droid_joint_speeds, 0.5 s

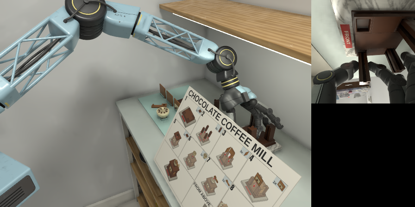R joints 3 65 -51 76 14 48 1, 695 -546 880, -24 -51 -83, 79 -60 14, 16, tips 0 -21 175, 30 95 176, 0 18 178, -30 95 176. Torso joints 473. Base. Camera -17 -640 1438, 71 47 -52, 51 -85 -8

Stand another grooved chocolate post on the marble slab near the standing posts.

[0.04, -0.05, 0.05, 0.03, 0.04, -0.03, -0.05, 1.00, 0.000, 0.000, 0.000, 0.000, 0.000, 0.000, 0.000, 0.000, 0.000, 0.000, 0.000, 0.000, 0.000, 0.000, 0.000, 0.000]
